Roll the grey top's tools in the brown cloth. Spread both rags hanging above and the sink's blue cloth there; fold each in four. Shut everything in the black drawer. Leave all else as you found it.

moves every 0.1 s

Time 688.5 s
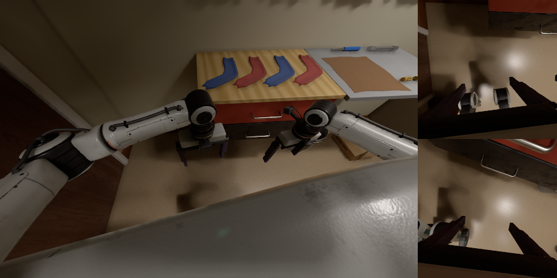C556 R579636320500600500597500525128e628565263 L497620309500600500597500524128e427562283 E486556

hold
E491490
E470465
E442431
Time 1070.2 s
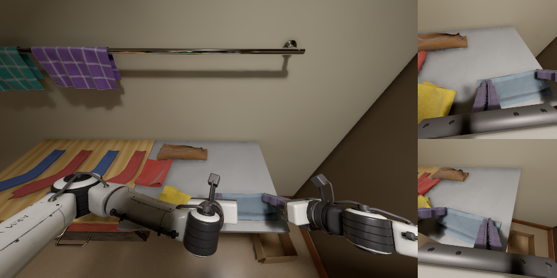C542 R553624310467573559594526520005e637545238 L510624311518577562598487488004e426576289 E500542

R499503499506500500500 L500504499506500499500
R499502500505500500500 L500502498504500500500
R500501500 L500501499503500500500
L500500500
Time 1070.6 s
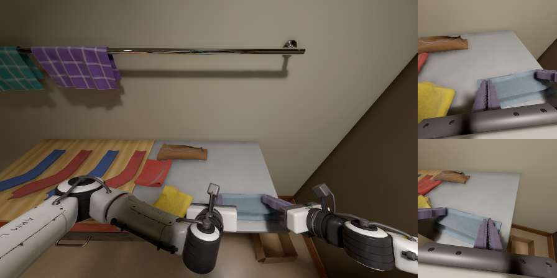C542 R553625310467569565594525522005e637547237 L510625310518572567598487487004e426578288 E500542

hold
hold
R500495503 L500495504499500500500
R500490507499500500500 L500490507
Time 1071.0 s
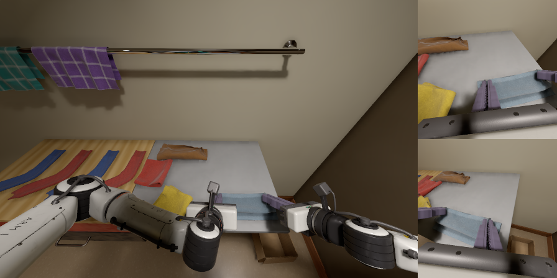C542 R553624310467569564594525522005e637546237 L510624311518572567598487488004e426578288 E500542

R500488508 L500488508e500490506
R500488508 L500489508499500501500
R500488508 L501488508
R500488507 L500488507
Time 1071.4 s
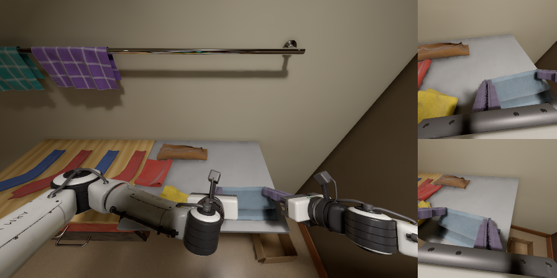C542 R553619314467569564594525522005e637545237 L510619315517573566598488488004e426574290 E500542

R500488507499499500500 L500488507
R500489508 L500489508
R500490509500500500500 L500490509
R500491509 L500492509
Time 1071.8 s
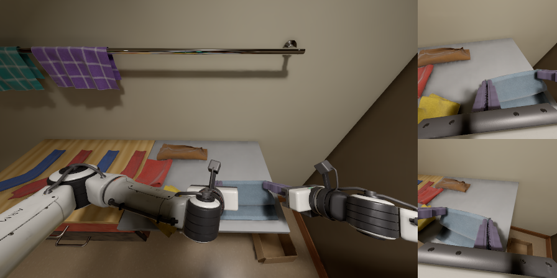C542 R553614317466570563594525522005e637543238 L510614318517573566598488488004e426571292 E500542

R500492509 L500492510
R500492509501500500500 L500492510
R500492510 L500492509
R500492510 L500491509501500500500
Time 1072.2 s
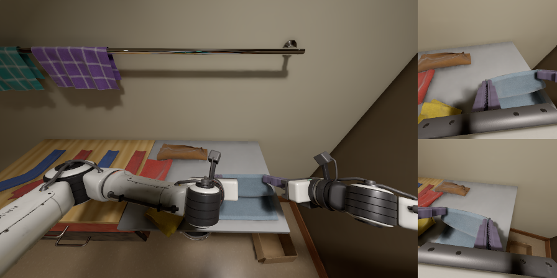C542 R553610322466569564594525522005e637543239 L510610322517573566598488488004e425569293 E500542

R500492509501500500500e499497505 L500492509
R500493508e501494504 L500493508
R500497501e500498500 L500498501
R500503494500499501500 L500503494501501500500
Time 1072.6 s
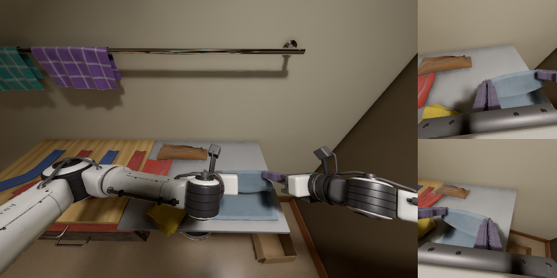C542 R553608323466569564594525523005e637542241 L510609324518573567598488487004e425568293 E500542

R501506490 L500506490
R500506490501499501500 L500506491e501502500
R499507491 L500506491
R500506491 L500506490
